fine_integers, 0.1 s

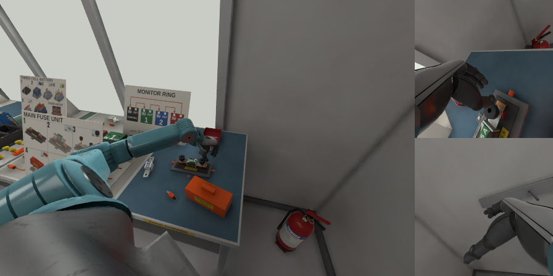R 522 -306 358, 84 31 -44, 34 -94 -1, 96, tips 15 -12 123, 21 106 124, 4 106 125. L 481 394 64, 0 -1 -100, -100 1 0, 32, tips 18 -27 123, 21 -74 125, 5 -74 125. Base. Head 44 38. Camera 119 59 562, 57 55 -61, 69 -72 0
52215,-30629,35765,-24775,-4335,-15453,9600,1501,-1201,12308,2122,10563,12425,403,10632,12533,48067,39433,6403,22037,-22292,80,3164,1823,-2746,12299,2106,-7423,12532,454,-7396,12544,0,0,0,7669,6621

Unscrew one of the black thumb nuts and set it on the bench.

52191,-30556,35794,-24780,-4342,-15456,9600,1500,-1198,12309,2123,10560,12426,403,10630,12534,48154,40358,6303,22020,-22344,27,3800,923,-2045,12399,2104,-7394,12581,453,-7389,12548,-10,15,7,7659,6620
